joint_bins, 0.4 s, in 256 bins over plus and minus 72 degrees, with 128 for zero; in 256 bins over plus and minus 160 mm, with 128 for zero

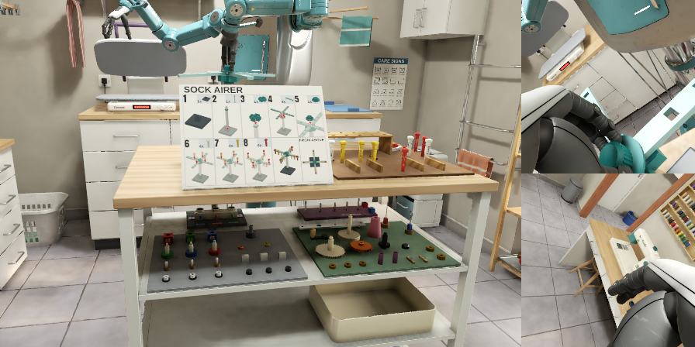R joints 21 69 26 97 70 -99 -3, 389 -551 1312, 0 0 -100, 100 0 0, 96, tips 15 -12 123, 21 106 124, 4 106 125. L joints 94 39 -96 83 130 -80 -84, 433 157 1194, 0 -1 -100, 54 84 -1, 24, tips 16 -26 124, 24 -65 124, 6 -67 125. Torso joints 497. Base. Camera 1560 1115 1208, -78 -56 -27, -59 81 2

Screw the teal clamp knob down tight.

128 128 128 128 128 128 128 255 128 128 128 128 128 128 128 128 128 130 100 122 103 121 85 58 26 128 128 128 128 128 128 128 128 128 128 128 128 128
